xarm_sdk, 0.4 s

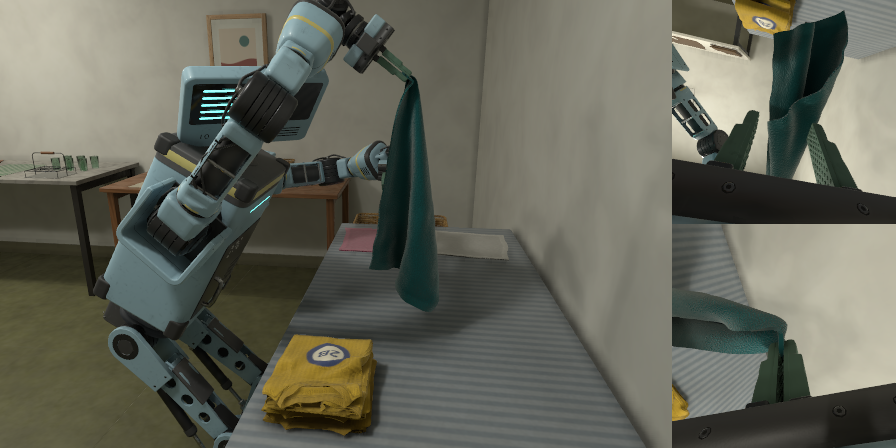R 532 -86 1399, 79 -3 -62, 62 -2 79, 3. L 512 162 1104, -3 -96 -26, 100 -3 1, 50. Base. Camera 549 -1156 1388, -15 95 -29, 99 15 -1
right.set_servo_cartesian([532.3, -85.6, 1398.6, 128.2, 0.2, 87.9])
right.set_gripper_position(22)
left.set_servo_cartesian([512.1, 161.6, 1104.1, 178.4, 74.8, 86.7])
left.set_gripper_position(385)
base.move(0.0, 0.0, 0.0)

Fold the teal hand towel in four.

right.set_servo_cartesian([531.6, -85.3, 1399.1, 128.0, 0.2, 87.9])
right.set_gripper_position(0)
left.set_servo_cartesian([511.7, 161.6, 1104.6, 178.2, 74.8, 86.5])
base.move(-14.4, 60.5, -0.3)
